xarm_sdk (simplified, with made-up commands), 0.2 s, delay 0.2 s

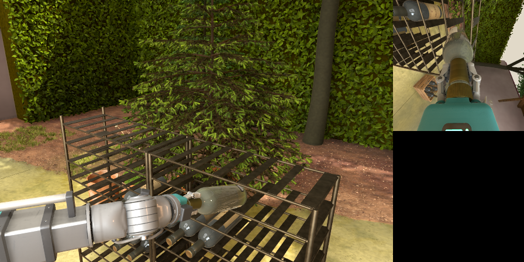R 452 -614 907, 81 -49 -32, 27 -16 95, 31. Camera -213 -684 1323, 95 10 -31, 10 -99 1
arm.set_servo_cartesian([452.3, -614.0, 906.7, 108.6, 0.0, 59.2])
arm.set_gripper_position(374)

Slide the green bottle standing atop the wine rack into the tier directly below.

arm.set_servo_cartesian([451.8, -613.3, 884.1, 106.3, 0.0, 59.2])
arm.set_gripper_position(255)
